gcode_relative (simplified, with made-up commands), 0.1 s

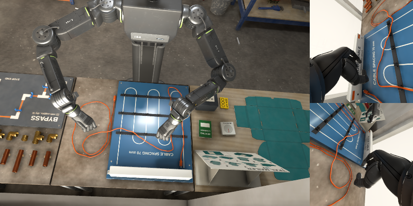R 569 -270 159, 22 -8 -97, 34 94 0, 13, tips 14 21 90, 15 57 91, 5 36 62, -8 33 55, -18 33 50. L 583 107 147, 21 15 -97, -59 81 0, 12, tips 14 -22 91, 14 -57 92, 5 -36 62, -8 -34 55, -18 -33 50. Base. Camera 914 -16 1137, -46 6 -89, -3 100 9

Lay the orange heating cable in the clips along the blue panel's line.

T1 G91 G1 X-1.4 Y-1.2 Z-11.3 A0.4 B1.0 C-4.7 S13.0
T2 G91 G1 X2.5 Y-3.0 Z-8.1 A0.5 B-0.6 C2.3 S12.2
